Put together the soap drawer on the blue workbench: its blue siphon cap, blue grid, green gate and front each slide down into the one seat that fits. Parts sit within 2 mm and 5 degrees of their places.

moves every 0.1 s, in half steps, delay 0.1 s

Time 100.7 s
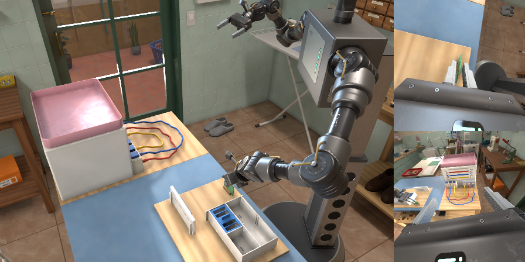C536 R536635652421531447442490581110e630657703 L534736493471580553588500548003e589651412

hold
hold
L500492500
L500478500
L500456498
L501432496500496500500
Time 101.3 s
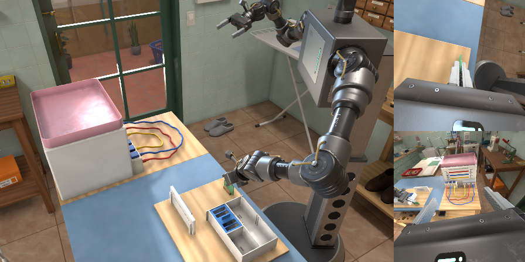C536 R536635652421531447442490581110e630657703 L534734493471580553588500548003e589649411

L503426488500490500500e508452477
L505438481500480500500e516456475
L507460471500472500500e529470476
L510480461500466500500
L510492457500462500500
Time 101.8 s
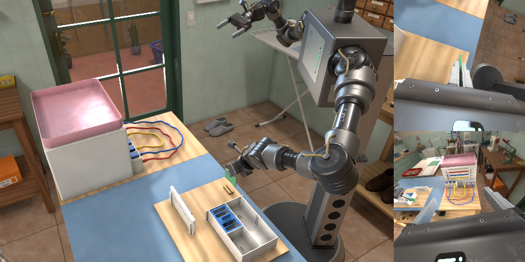C536 R536635652421531447442490581110e630657703 L535719488463580548579500561003e594640405

L510496457500460500500
L509496457500460500500
L511496455500460500500
L511496455500458500500
L513496456500458500500
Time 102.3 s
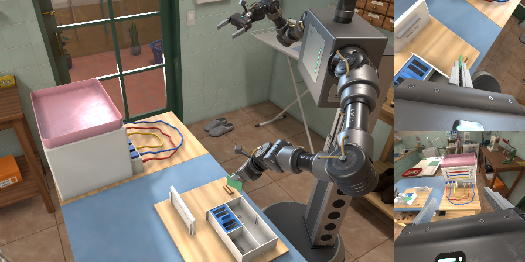C536 R536635652421531447442490581110e630657703 L538718477450580533554500584003e602638402

L513498456500460500500
L511496453500460502500
L513496454500460502500
L513496456500460500500
L513496456500460500500
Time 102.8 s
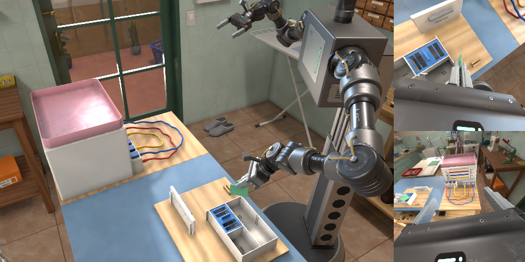C536 R536635652421531447442490581110e630657703 L541717466441580513521500598003e608636400

L513496456500460500500
L515498454498460500500
L516498452498458500500
L515496454500460500500
L517498455500460500500
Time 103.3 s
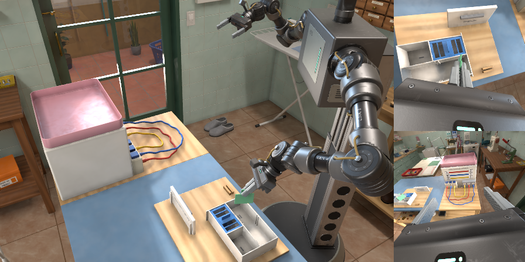C536 R536635652421531447442490581110e630657703 L545716454440580492486500599003e609635399

L519498457500460498500
L518500459499462498500
L514502460498466500500e433508523
L508508467498474500500
L504516476498482500500
